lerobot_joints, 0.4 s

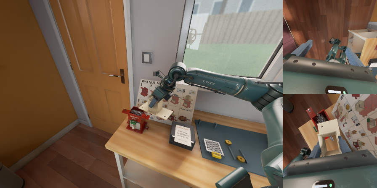R joints 101 66 -88 113 -90 75 20, 484 -252 214, 38 21 -90, 48 -88 0, 51. L joints 22 131 0 92 132 -111 32, 268 469 427, 0 0 -100, 50 -87 0, 110. Torso joints 345. Base. Head -21 29. Camera 114 -33 500, 82 -32 -48, -36 -93 0
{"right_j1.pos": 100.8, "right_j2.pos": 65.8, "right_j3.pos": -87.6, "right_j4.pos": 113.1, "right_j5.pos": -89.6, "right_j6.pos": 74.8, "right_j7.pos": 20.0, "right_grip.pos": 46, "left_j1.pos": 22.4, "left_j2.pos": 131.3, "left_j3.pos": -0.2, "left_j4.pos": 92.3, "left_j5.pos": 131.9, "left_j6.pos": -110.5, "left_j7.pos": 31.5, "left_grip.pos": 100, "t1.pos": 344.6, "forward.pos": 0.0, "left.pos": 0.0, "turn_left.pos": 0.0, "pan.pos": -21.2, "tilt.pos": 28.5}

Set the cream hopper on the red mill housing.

{"right_j1.pos": 97.4, "right_j2.pos": 53.8, "right_j3.pos": -87.3, "right_j4.pos": 103.2, "right_j5.pos": -86.6, "right_j6.pos": 67.8, "right_j7.pos": 5.8, "right_grip.pos": 42, "left_j1.pos": 22.4, "left_j2.pos": 131.3, "left_j3.pos": -0.2, "left_j4.pos": 92.3, "left_j5.pos": 131.9, "left_j6.pos": -110.6, "left_j7.pos": 31.5, "left_grip.pos": 100, "t1.pos": 344.2, "forward.pos": 0.0, "left.pos": 0.0, "turn_left.pos": 0.0, "pan.pos": -21.2, "tilt.pos": 28.5}
